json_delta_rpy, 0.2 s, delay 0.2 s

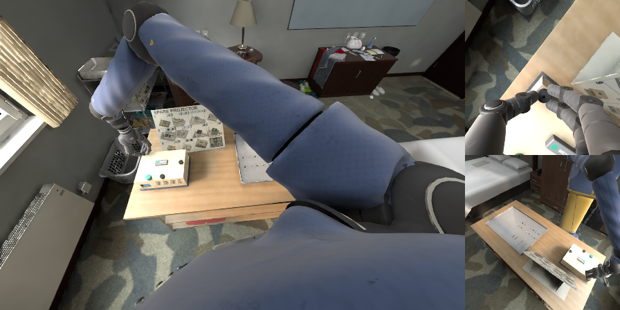R 868 204 921, 0 0 -100, 28 -96 0, 14, tips 0 -19 176, 15 18 178, -15 17 178. Base. Head -26 53. Camera 126 -33 1649, 54 -26 -80, -43 -90 0

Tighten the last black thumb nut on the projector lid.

{"arm": {"position": {"x": 0.3, "y": 0.8, "z": 0.2}, "rotation": {"roll": 0.0, "pitch": 0.0, "yaw": -11.4}, "grip": 0.00}}
